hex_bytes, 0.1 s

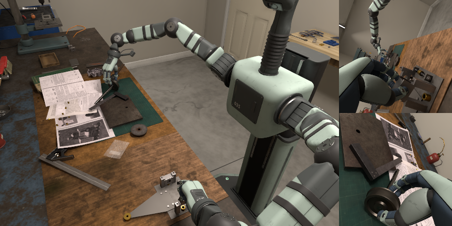R -288 581 1042, 0 100 0, -46 0 -89, 36, tips 13 15 105, 20 64 106, 5 63 105, -8 34 55. L 47 577 370, -32 88 34, 13 39 -91, 8, tips 16 -33 104, 18 -56 105, 2 -53 102, -9 -33 55. Base. Camera 1544, 0 60 80, 100 0 0

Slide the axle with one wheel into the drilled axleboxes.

8008008008008008008DA8008008008008008008008008008008008008017F88047D0816804FFF800800800800800800800800800800800800800800800
